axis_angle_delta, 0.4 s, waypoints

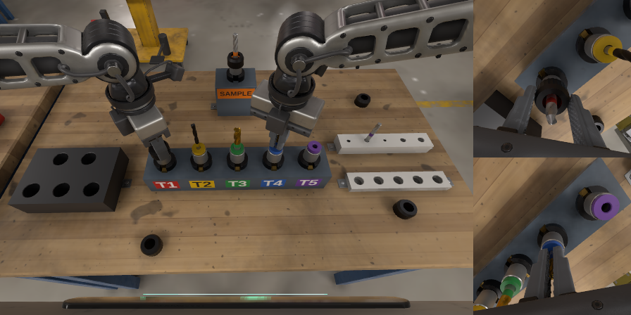R 393 -84 137, 0 0 -100, -49 -87 0, 5. L 389 162 130, 0 -1 -100, -82 -57 1, 41. Base. Head 0 57. Camera 109 0 518, 54 0 -84, 0 -100 0

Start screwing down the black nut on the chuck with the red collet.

right position: 0.0 0.0 -0.3; rotation: 0.09 0.73 -0.68 0.4; gripper: 1.7
left position: 0.1 0.1 0.1; rotation: 0.95 -0.30 0.02 0.5; gripper: 5.2
base: 0.0 0.0 0.0
head: 0.0 -0.1
